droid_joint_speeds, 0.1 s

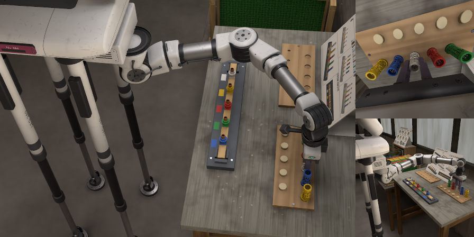R joints -17 98 91 73 82 91 123, 821 -205 937, 0 0 -100, -2 100 0, 23. Torso joints 618. Base. Camera 683 -1177 2352, -16 60 -78, 98 18 -7

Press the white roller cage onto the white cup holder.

[-0.01, 0.13, -0.10, -0.03, -0.10, 0.13, 0.02, 0.88, 0.000, 0.000, 0.000, 0.00]
